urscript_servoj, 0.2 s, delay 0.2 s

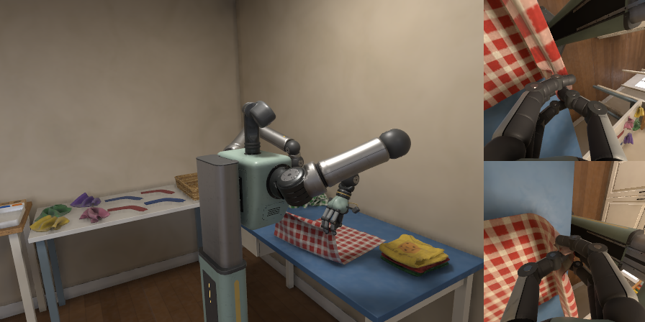R joints 122 37 -122 128 -67 41 -7, 308 -177 988, -48 0 -88, -88 -5 48, 0, tips 0 -2 140, 23 -3 141, 0 15 148, -23 2 144. L joints 122 35 -117 129 -68 46 160, 291 150 1014, -52 0 -85, -80 36 49, 0, tips 0 -2 141, 23 7 141, 0 -14 149, -23 5 142. Torso joints 723. Base. Camera -630 -1044 1559, 51 84 -21, 85 -53 -5
servoj([2.1235, 0.6482, -2.1368, 2.2338, -1.1760, 0.7108, -0.1251]) # right
rq_move(255) # right
set_thumb([0.000, -0.002, 0.140]) # right
set_index([0.023, -0.003, 0.141]) # right
set_middle([0.000, 0.015, 0.148]) # right
set_ring([-0.023, 0.002, 0.144]) # right
servoj([2.1211, 0.6097, -2.0434, 2.2485, -1.1782, 0.8060, 2.7894]) # left
rq_move(255) # left
set_thumb([0.000, -0.002, 0.141]) # left
set_index([0.023, 0.007, 0.141]) # left
set_middle([0.000, -0.014, 0.149]) # left
set_ring([-0.023, 0.005, 0.142]) # left
set_torso([0.723])
set_base([0.000, 0.000, 0.0000])

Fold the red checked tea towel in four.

servoj([2.0900, 0.6087, -2.1629, 2.1341, -1.1817, 0.6773, -0.1984]) # right
set_thumb([0.000, 0.011, 0.133]) # right
set_index([0.023, -0.004, 0.141]) # right
set_middle([0.000, -0.003, 0.141]) # right
set_ring([-0.023, -0.004, 0.141]) # right
servoj([2.0869, 0.5684, -2.0824, 2.1406, -1.2039, 0.7566, 2.7559]) # left
set_thumb([0.000, -0.015, 0.133]) # left
set_index([0.023, 0.008, 0.141]) # left
set_middle([0.000, 0.008, 0.140]) # left
set_ring([-0.023, 0.007, 0.141]) # left
set_base([0.000, 0.000, -0.0004])
